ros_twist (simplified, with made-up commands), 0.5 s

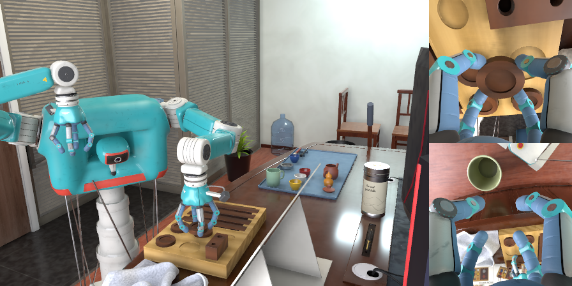R 310 -137 280, -1 0 -100, 24 97 0, 51, tips 0 -32 123, 32 0 123, 0 32 123, -32 0 123. L 573 128 83, -1 0 -100, 98 -22 -1, 48, tips 0 31 122, 31 0 122, 0 -31 122, -31 0 123. Base. Camera 1416 -214 564, -87 41 -26, 44 90 -3

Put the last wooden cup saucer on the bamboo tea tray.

right_twist: {linear: {x: 0.000, y: 0.000, z: 0.000}, angular: {x: 0.00, y: 0.00, z: 0.00}}
right_gripper: {position: 0.051}
right_thumb: {thumb_x: 0.000, thumb_y: 0.000, thumb_z: 0.000}
right_index: {index_x: 0.000, index_y: 0.000, index_z: 0.000}
right_middle: {middle_x: 0.000, middle_y: 0.000, middle_z: 0.000}
right_ring: {ring_x: 0.000, ring_y: 0.000, ring_z: 0.000}
left_twist: {linear: {x: 0.030, y: -0.058, z: -0.040}, angular: {x: 0.00, y: 0.00, z: 0.00}}
left_gripper: {position: 0.033}
left_thumb: {thumb_x: 0.000, thumb_y: 0.000, thumb_z: 0.000}
left_index: {index_x: 0.000, index_y: 0.000, index_z: 0.000}
left_middle: {middle_x: 0.000, middle_y: 0.000, middle_z: 0.000}
left_ring: {ring_x: 0.000, ring_y: 0.000, ring_z: -0.002}
cmd_vel: {linear: {x: 0.000, y: 0.000}, angular: {z: 0.000}}
